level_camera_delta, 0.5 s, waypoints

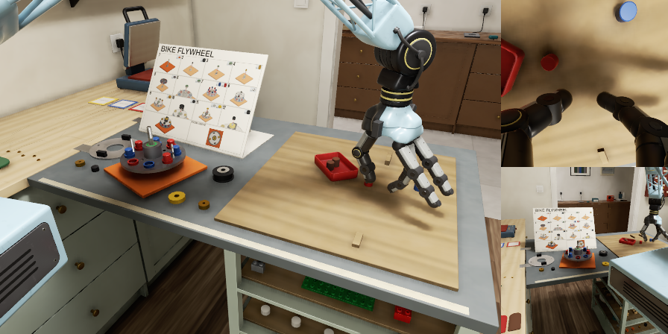R 285 411 693, 1 100 0, 68 -1 -73, 31, tips 0 -28 176, 30 125 157, 0 26 178, -30 125 157. Camera 474, -1 48 88, 100 2 0

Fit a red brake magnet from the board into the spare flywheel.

R499499528500435500501t500500500i500501500m500500500r500499501
